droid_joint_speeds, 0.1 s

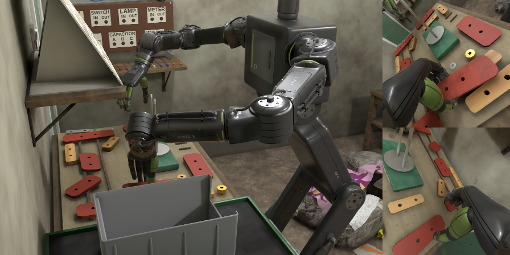R joints 63 63 -62 115 71 -62 15, 473 -217 119, 0 0 -100, 81 58 0, 78, tips 14 0 124, 21 94 126, 4 93 125, -13 94 121, -28 93 108. L joints 75 42 -82 70 113 -76 -77, 518 215 45, -1 7 -100, 16 99 6, 52, tips 15 -12 124, 21 -78 125, 4 -79 125, -13 -79 122, -28 -74 109. Torso joints 466. Base. Camera 701 1181 630, -27 -88 -40, -95 30 -1

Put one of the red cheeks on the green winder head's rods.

[0.00, 0.00, 0.00, 0.00, 0.00, 0.00, 0.00, 0.18, 0.000, 0.000, 0.000, 0.000, 0.000, 0.000, 0.000, 0.000, 0.000, 0.000, 0.000, 0.000, 0.000, 0.000, 0.000, -0.10, 0.04, 0.08, -0.09, 0.14, 0.00, -0.18, 0.63, 0.009, -0.086, -0.030, -0.005, 0.046, -0.010, 0.000, 0.021, -0.005, 0.005, 0.009, -0.005, 0.000, 0.000, 0.000, 0.000, 0.000, 0.000, 0.00]
